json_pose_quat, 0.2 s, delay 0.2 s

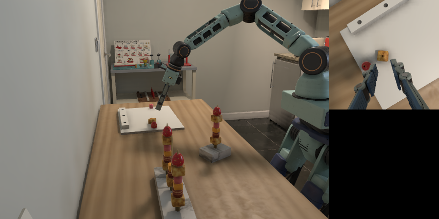R 625 -274 110, 36 -9 -93, -25 -97 0, 33. Base. Camera 793 1010 504, -14 -94 -31, -99 15 -1
{"arm": {"position": [0.625, -0.274, 0.110], "rotation": [0.023, 0.974, -0.126, 0.186], "gripper": 0.033}, "base": [0.000, 0.000, 0.000]}

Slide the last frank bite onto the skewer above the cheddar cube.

{"arm": {"position": [0.630, -0.389, 0.098], "rotation": [0.032, 0.968, -0.152, 0.199]}}
